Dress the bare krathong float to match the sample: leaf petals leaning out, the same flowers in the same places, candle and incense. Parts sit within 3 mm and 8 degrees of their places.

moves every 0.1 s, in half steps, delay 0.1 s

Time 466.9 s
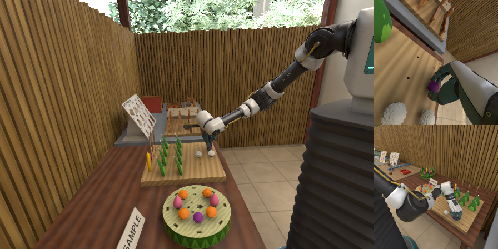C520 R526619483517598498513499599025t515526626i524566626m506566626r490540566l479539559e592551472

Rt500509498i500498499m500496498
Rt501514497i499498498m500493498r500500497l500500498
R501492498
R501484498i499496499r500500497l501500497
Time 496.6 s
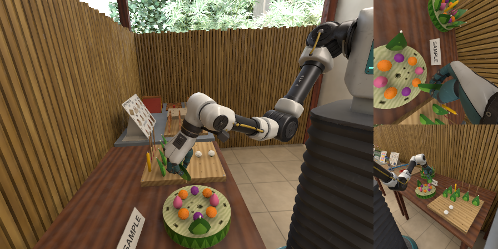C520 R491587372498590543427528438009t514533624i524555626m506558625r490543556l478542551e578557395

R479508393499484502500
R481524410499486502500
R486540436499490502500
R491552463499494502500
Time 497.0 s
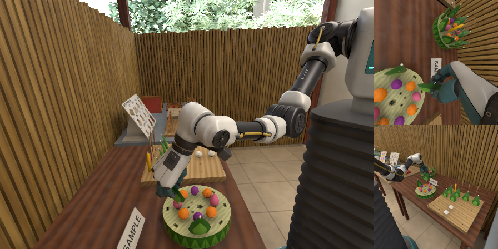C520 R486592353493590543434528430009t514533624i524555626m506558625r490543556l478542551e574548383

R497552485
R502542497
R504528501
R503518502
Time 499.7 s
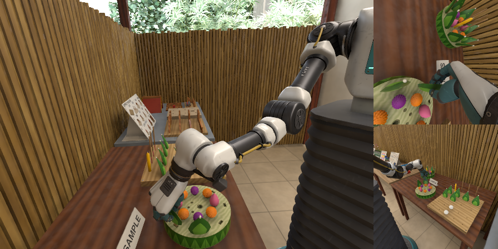C520 R484605350497590543428528436009t514533625i524555626m506558625r490543556l478542551e572545382

R503504500
R503506500
R503506500
R503506500
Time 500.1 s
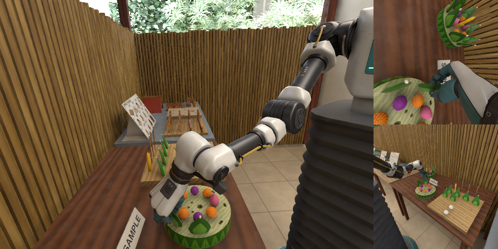C520 R484607350497590543428528436009t514533625i524555626m506558625r490543556l478542551e572545381

R503508500
R503506500
R503502500i497491496
hold
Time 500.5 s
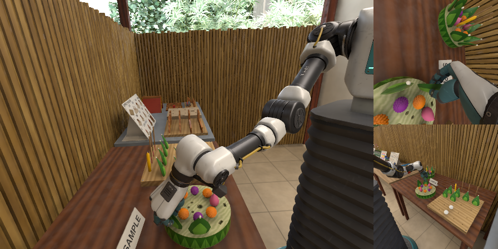C520 R484609350497590543428528436009t514533625i524555626m506558625r490543556l478542551e572545381

hold
hold
Rt501507498i499496498m500498499
Rt501500500i501500500m500500501
Rt500498500i500502500m500502500
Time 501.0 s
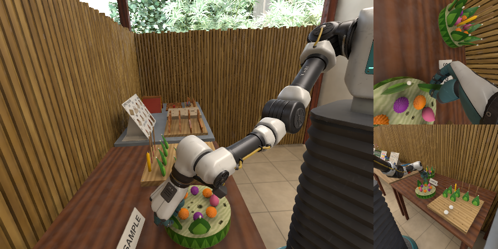C520 R484609350497590543428528436010t514532625i523556625m506558625r490543556l478542551e572545381

Rt500496500i500504500m500504500
Rt500492499i501511499m500510499r500499502l500499501
Rt501494500i500510500m500508500r500497503l501497503
Rt501497500r500499505l500499504
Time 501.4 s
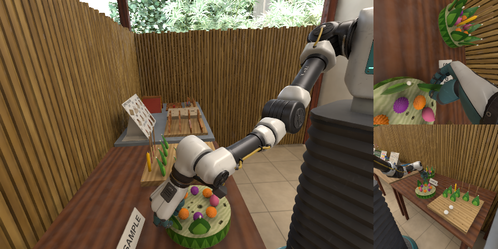C520 R484609350497590543428528436022t514527624i524563625m506565625r490542557l478541551e572545381

Rr500499503l500499503
R503494500t500501500r500501505l500501504
Rt500501500r500499505l501499504
R501492498r500499505l501499504
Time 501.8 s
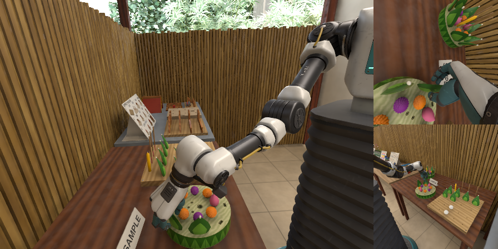C520 R484609350497590543428528436027t515525625i524567625m506567625r490541562l478540556e572545381

R501490498
R500482497
R498472493
R495460491
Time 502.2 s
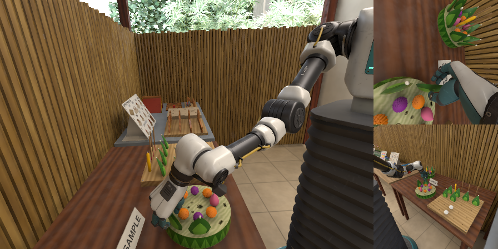C520 R484607350497590543428528436027t515526625i524567625m506567625r490540566l479539559e571544381

R493454490
R492450491500502500500
R491446495498502499500
R481440511497506498500
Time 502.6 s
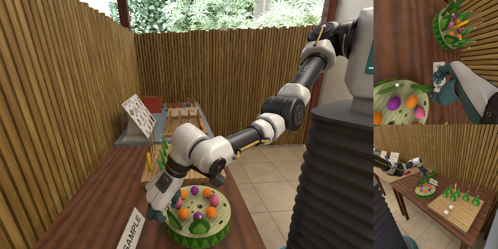C520 R482598348497591542428528436027t515526625i524567625m506567625r490540566l479539559e569541380

R470438535494510495500
R461442563490516493500
R453452590487522490500
R453464610484528488500
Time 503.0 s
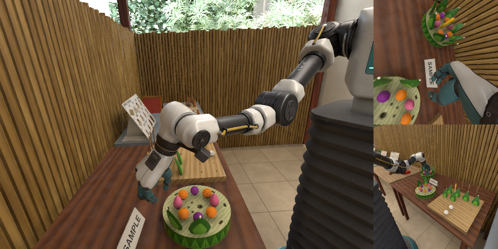C520 R475586358505593537424527442027t515526625i524567625m506567625r490540566l479539559e562537387

R458476619483530487500
R468486624481528488500
R475492627480530490500
R484498629480530490500
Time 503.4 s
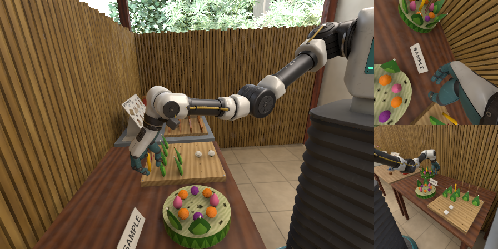C520 R466582383519596522415528455027t515526625i524567625m506567625r490540566l479539559e554536404

R490500631479530491500
R500506628478530493500
R508510630478530493500
R517514629478528493500
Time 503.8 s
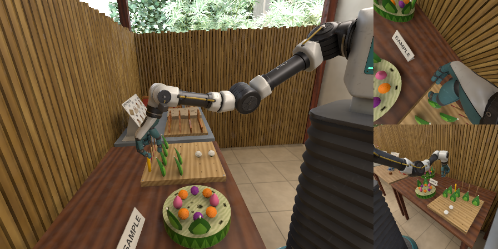C520 R465584410528596501408527471027t515526625i524567625m506567625r490540566l479539559e553538427

R524516630479528494500
R530518622481528495500
R536522611480526497500
R538526595483522499500
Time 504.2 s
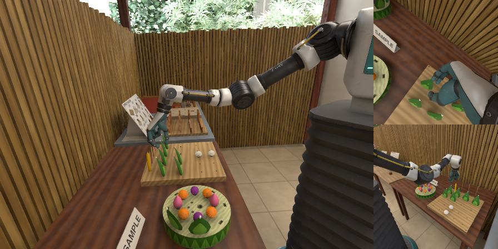C520 R470588436530593480405528486027t515526625i524567625m506567625r490540566l479539559e560539452

R536528578486518499500
R530528556491512498500
R524526534496508499500
R519522517497504500500
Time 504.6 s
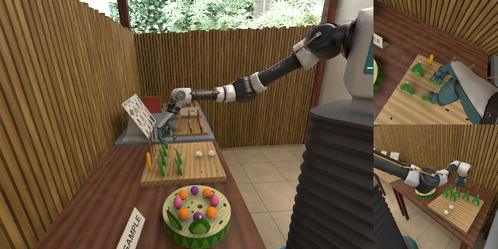C520 R476595451528591469404528494027t515526625i524567625m506567625r490540566l479539559e567537465

R512516507497502500500
R506508502
hold
R504498498
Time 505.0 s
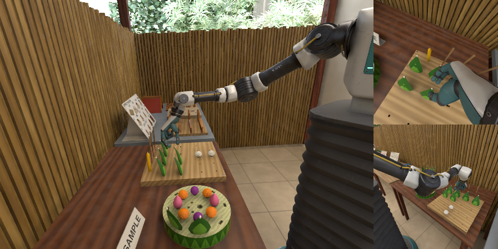C520 R478599453528590467404528495027t515526625i524567625m506567625r490540566l479539559e569538466

hold
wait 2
R504500498
R507508498
R511520499
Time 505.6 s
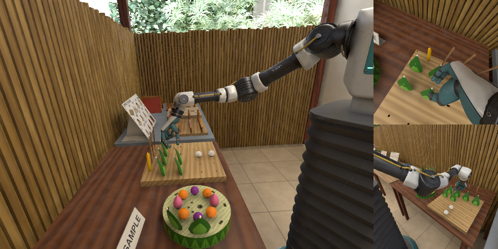C520 R478599453527590467404528495027t515526625i524567625m506567625r490540566l479539559e569538466

R516530499
R518536499
R517538498
R516534499
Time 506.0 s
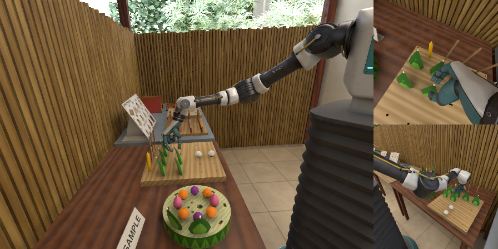C520 R481607453528590467404528495027t515526625i524567625m506567625r490540566l479539559e571541465

R513528500502500501500t500506500i500495500m500495500
R511520499
R507510498t500506500i500495500m500494500
Rt500506500i500495500m500494500
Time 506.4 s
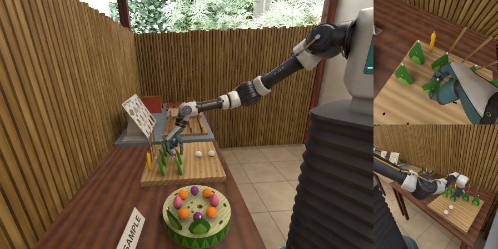C520 R483613453527590467404527495018t515531625i524563625m506563626r490540566l479539559e572543464

Rt500505500i500495500m500495500
Rt500505500i500495500m500494500
Rt500502499i500499499m500499499
Rt501507497i499498499m500497498r500500499
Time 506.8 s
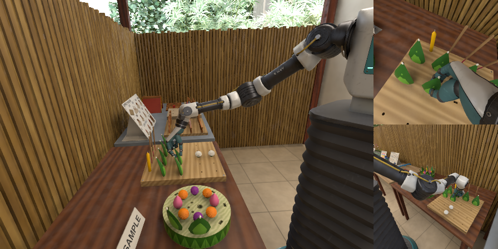C520 R483613453527591467404527496011t515533625i524559626m506558626r490540566l479539559e572543464

Rt501512496i499496498m500496497r500500497l500500498
Rt501514495i499494498m500494497l501500497
Rt501512496r500500497
Rr500500497l501501497
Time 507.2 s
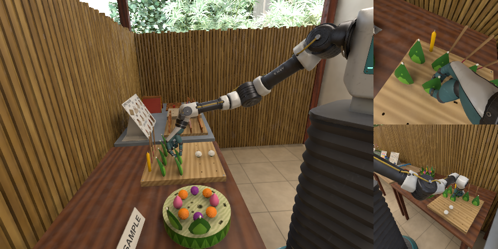C520 R483613453527591467404527496009t515535624i524559625m506559625r490540563l479539557e572543464

Rr500500497
R502496497r500500497l500500498
Rr500500497l500500498
R504496498
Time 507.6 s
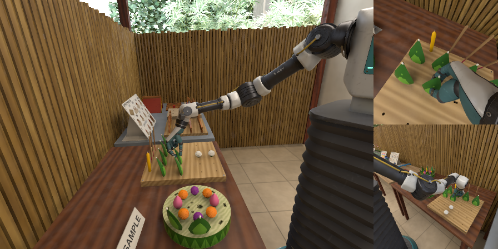C520 R483613453527591467404527496009t515535624i524559625m507559625r490540560l479540554e572543464

hold
R504492498r500501498l500501498
R504488498
R503478500
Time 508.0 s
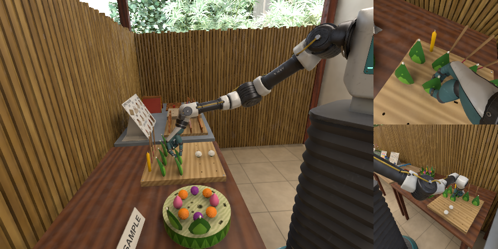C520 R483613453527591467404527496009t515535624i524559625m507559625r491541558l479540552e572543465

R501468498r499501499l500501499
R502458497500502500500
R506452492500504500500
R509448485500514500500r500502499
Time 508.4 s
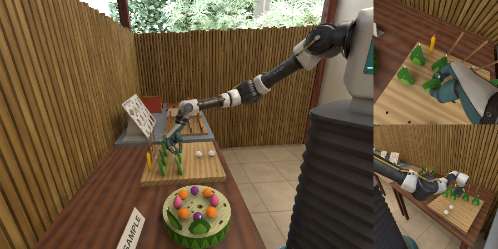C520 R483607452527591467404527497009t515535624i524559625m507559625r490541556l478541551e574540470

R516448469500528500500
R522454451500540500500
R526464440498548499500
R528472434498554499500
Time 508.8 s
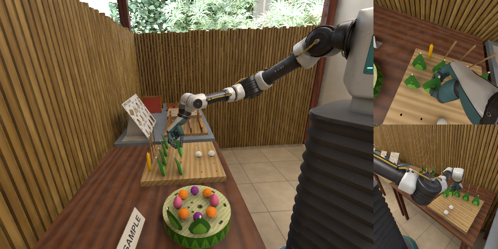C520 R486597445519591462405527518009t515535624i524559625m507558625r490543556l478541551e580537478

R532480429498560499500
R532484426500564500500
R530488425500564500500
R530492422498564499500
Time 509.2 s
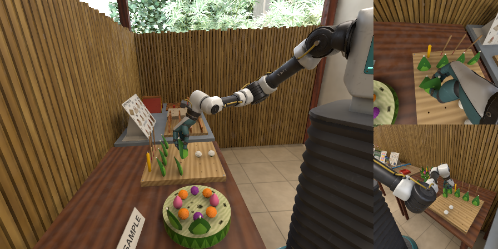C520 R492593430500591458422527557009t515535624i524559625m507559625r490543556l478541551e586551468

R531496420498564499500
R531500420500564500500
R531506420501564498500
R530514422500560497500
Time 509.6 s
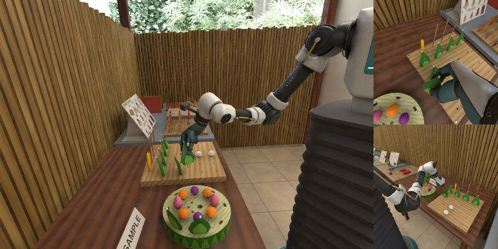C520 R497593414480590462457527586009t515535624i524559625m507559625r490543556l478541551e590567436

R527522430500552497500
R521528443501544498500
R515530461500530500500
R511528476500518500500
